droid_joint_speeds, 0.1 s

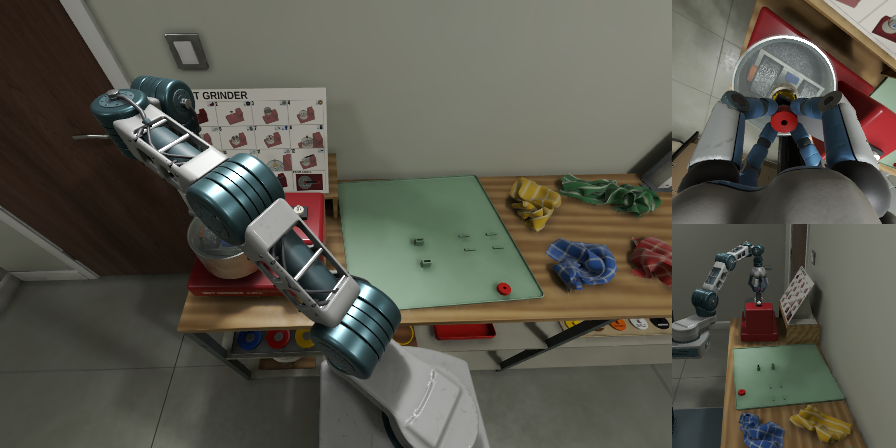R joints -52 -3 41 50 71 90 90, 468 446 271, 0 0 -100, -26 -97 0, 30, tips 0 -25 157, 25 0 157, 0 25 157, -24 0 157. Torso joints 590. Base. Camera 15 163 775, 62 0 -79, -1 -100 0

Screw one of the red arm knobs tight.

[-0.01, 0.01, 0.00, 0.00, -0.01, 0.00, 0.12, 0.78, 0.000, -0.028, 0.001, 0.029, 0.000, 0.001, 0.000, 0.029, 0.001, -0.028, 0.000, 0.001, 0.000, 0.000, 0.000, 0.00]
